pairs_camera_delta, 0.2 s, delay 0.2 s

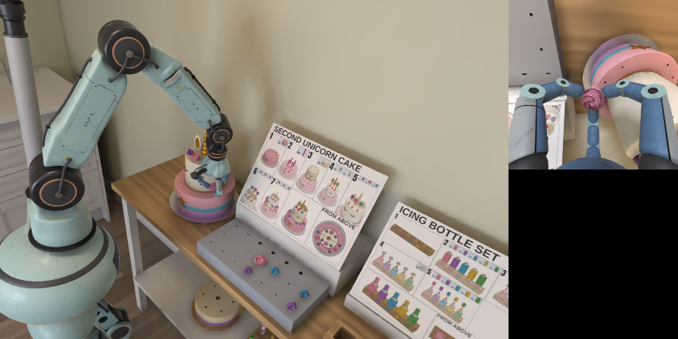R -136 67 1229, -13 74 66, -30 -66 69, 31, tips 0 -24 132, 20 12 132, -20 12 132. Base. Camera 845, 8 -84 -54

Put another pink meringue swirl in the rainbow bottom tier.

position x=-14 y=+0 z=+36 rotation rx=+1.7 ry=-0.4 rz=+0.8 grip=-14 thumb thumb_x=+0 thumb_y=+2 thumb_z=-1 index index_x=-3 index_y=-1 index_z=-2 middle middle_x=+3 middle_y=-4 middle_z=-2 | base forward=+0 left=+0 turn_left=+0.0
